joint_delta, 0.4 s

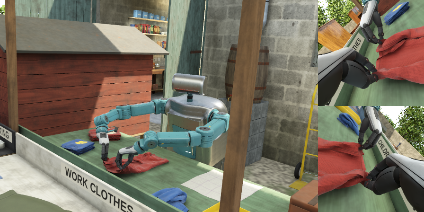R joints 98 22 -81 54 108 -49 -37, 714 -73 66, 11 17 -98, 50 84 20, 0, tips 16 43 123, 19 58 125, 4 52 123. L joints 101 25 -87 59 111 -45 -34, 712 83 66, 11 -17 -98, -53 82 -20, 0, tips 18 -44 122, 23 -57 125, 4 -51 123. Torso joints 167. Base. Camera 1670 1305 718, -68 -70 -20, -72 69 6

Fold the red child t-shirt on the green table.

R539563488634468497607500t503521490i500481492m500496498 L560556465625480509601500t501479490i496518492m500505498 T498 B500500500
